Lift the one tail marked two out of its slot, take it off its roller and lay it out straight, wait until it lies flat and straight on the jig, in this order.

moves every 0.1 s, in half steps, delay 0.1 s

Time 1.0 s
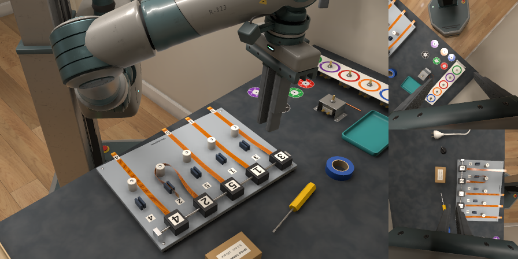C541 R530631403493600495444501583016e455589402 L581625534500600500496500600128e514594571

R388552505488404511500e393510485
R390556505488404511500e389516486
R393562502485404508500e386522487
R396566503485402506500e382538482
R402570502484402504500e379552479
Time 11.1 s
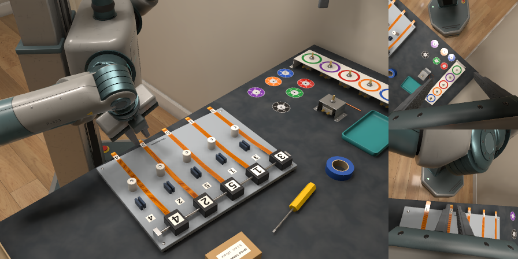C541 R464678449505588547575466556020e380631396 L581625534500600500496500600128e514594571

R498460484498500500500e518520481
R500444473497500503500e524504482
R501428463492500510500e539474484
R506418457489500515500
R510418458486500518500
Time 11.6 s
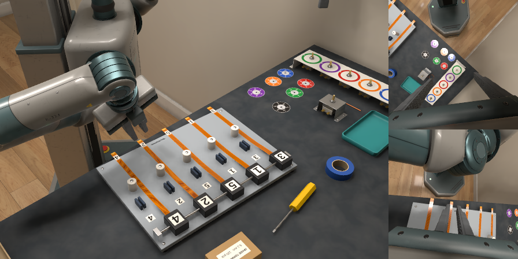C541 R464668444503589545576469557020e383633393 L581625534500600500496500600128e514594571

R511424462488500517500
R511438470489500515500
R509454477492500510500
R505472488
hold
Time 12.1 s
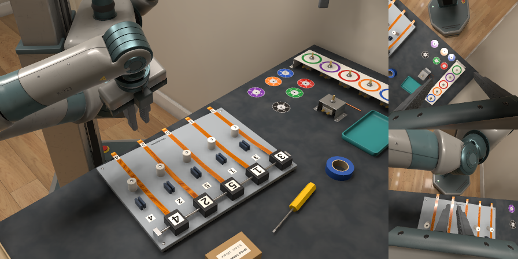C541 R467656437494592538579482558020e392620393 L581625534500600500496500600128e514594571

hold
hold
hold
hold
hold
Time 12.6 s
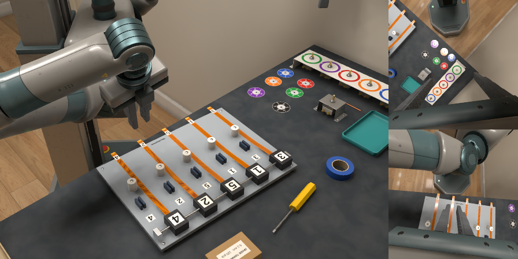C541 R467655437493592537579482559020e393619393 L581625534500600500496500600128e514594571

hold
hold
hold
hold
hold
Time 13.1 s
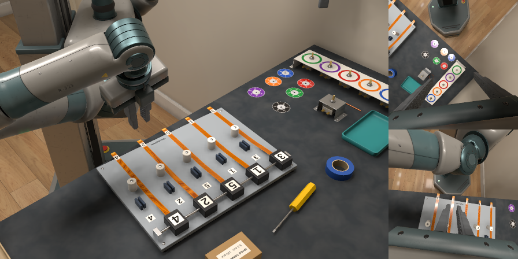C541 R467655437493592537579482559020e393619393 L581625534500600500496500600128e514594571

hold
hold
hold
hold
hold
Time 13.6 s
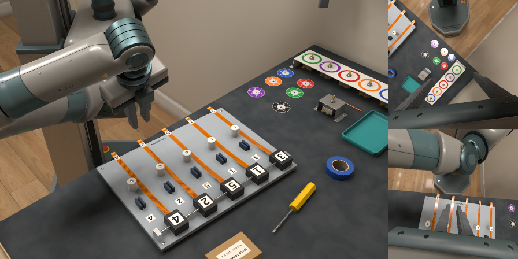C541 R467655437493592537579482559020e393619393 L581625534500600500496500600128e514594571

hold
hold
hold
hold
hold
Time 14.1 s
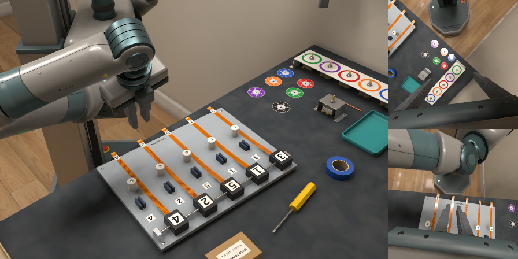C541 R467655437493592537579482559020e393619393 L581625534500600500496500600128e514594571

hold
hold
hold
hold
hold
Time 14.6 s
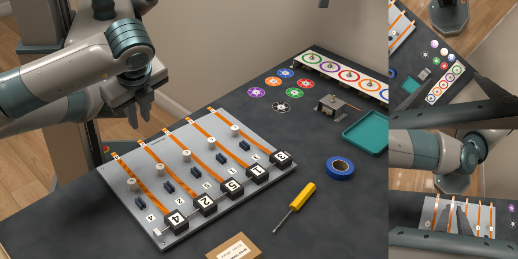C541 R467655437493592537579482559020e393619393 L581625534500600500496500600128e514594571

hold
hold
hold
hold
hold
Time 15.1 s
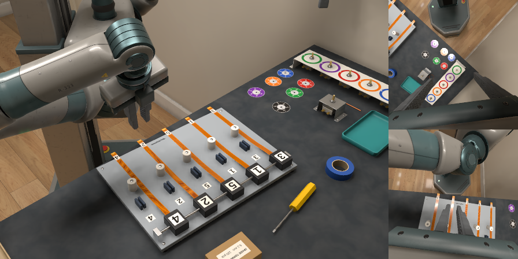C541 R467655437493592537579482559020e393619393 L581625534500600500496500600128e514594571

done
